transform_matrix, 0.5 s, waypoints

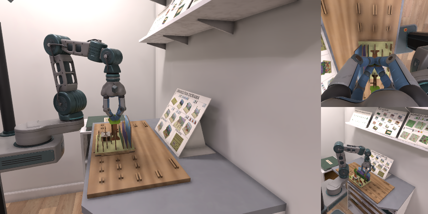R 396 -152 181, 0 -1 -100, -58 81 -1, 5, tips 0 -11 157, 11 0 157, 0 13 156, -13 0 157. Base. Camera 200 -1030 410, 42 88 -20, 90 -43 1
matrix: -0.814 -0.581 0.004 0.396 -0.581 0.814 -0.009 -0.152 0.002 -0.010 -1.000 0.181; gripper: 0.005; thumb: 0.000 -0.011 0.157; index: 0.011 0.000 0.157; middle: 0.000 0.013 0.156; ring: -0.013 0.000 0.157
base: 0.000 0.000 0.000

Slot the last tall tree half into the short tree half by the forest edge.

matrix: -0.814 -0.581 0.005 0.396 -0.581 0.814 -0.010 -0.152 0.002 -0.011 -1.000 0.168; gripper: 0.000; thumb: 0.001 0.004 0.148; index: -0.008 0.001 0.145; middle: 0.003 -0.008 0.143; ring: 0.008 0.001 0.144
